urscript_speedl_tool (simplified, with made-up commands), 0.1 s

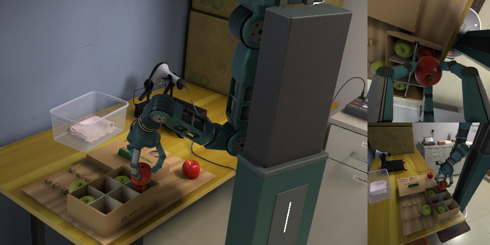R -56 826 1362, 0 100 0, 64 0 -77, 55, tips 0 -37 152, 30 17 152, -31 18 152. Base. Camera 1714, 4 44 90, 100 -9 0

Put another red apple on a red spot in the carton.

speedl(in_tool([-0.140, 0.005, 0.002, -0.02, -0.03, -0.67]), a=5)
rq_move(186)
set_thumb([0.000, 0.000, 0.000])
set_index([0.000, 0.000, 0.000])
set_middle([0.000, 0.000, 0.000])
set_base([0.000, 0.000, 0.00])
